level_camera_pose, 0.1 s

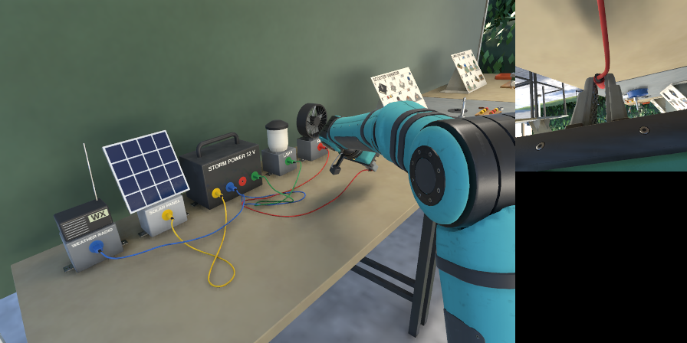R 339 422 952, 61 68 41, -56 0 83, 11. Camera 500, -4 39 92, 100 9 0
R585606488561568541444500583011

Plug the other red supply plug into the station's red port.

R575597488552568552429500571000
